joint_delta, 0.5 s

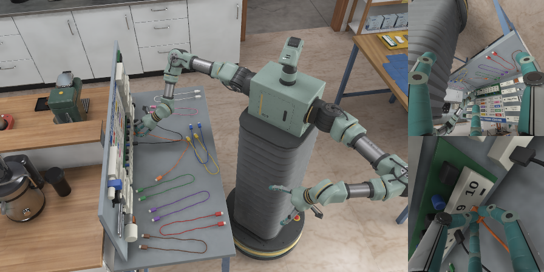R joints -27 92 -28 100 6 -49 -35, 353 -697 94, 55 -54 -63, -45 44 -78, 5, tips 0 -4 140, 14 4 144, -13 4 145. L joints 95 71 -96 122 -88 77 52, 382 231 286, -2 -53 -85, 88 39 -27, 142, tips 0 82 147, 71 -41 147, -71 -41 147. Torso joints 481. Base. Camera 1120 437 1491, -51 -43 -74, -61 79 -4

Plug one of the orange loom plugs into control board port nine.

R503492508491502504484509t500511492i470486477m530486477 L500498500498500500500500 B500500500
